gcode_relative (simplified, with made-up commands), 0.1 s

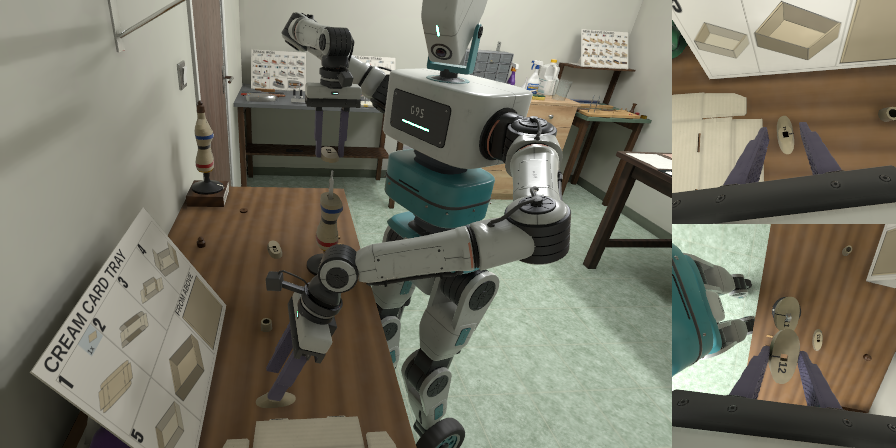R 306 -129 318, -1 0 -100, 94 -35 0, 46. L 622 264 56, 37 -13 -92, -34 -94 0, 50. Base. Camera 821 744 667, -47 -74 -48, -86 50 7

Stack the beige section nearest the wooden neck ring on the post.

T1 G91 G1 X4.2 Y13.1 Z-1.1 A0.0 B0.0 C0.0 S36.4
